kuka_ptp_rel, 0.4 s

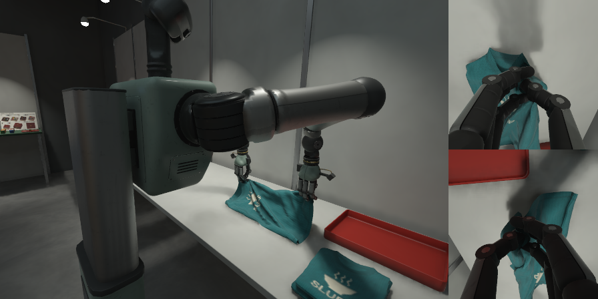R joints 102 31 -115 90 -68 5 -31, 602 -188 153, 11 1 -99, -99 0 -11, 1, tips 0 -7 145, 23 -9 141, 0 12 148, -23 -1 145. L joints 98 29 -117 84 -64 5 -43, 619 197 116, 11 -1 -99, 98 -15 11, 0, tips 0 4 143, 23 6 142, 0 -12 150, -23 7 142. Torso joints 778. Base. Camera -220 -568 533, 65 72 -22, 74 -67 1

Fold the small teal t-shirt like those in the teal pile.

R: PTP_REL {A1 4.04, A2 -0.51, A3 0.57, A4 -0.65, A5 -1.95, A6 1.73, A7 -0.07}
R: GRIP(0.0)
L: PTP_REL {A1 2.49, A2 1.78, A3 1.25, A4 1.07, A5 -1.37, A6 -0.41, A7 2.54}
L: GRIP(0.1)
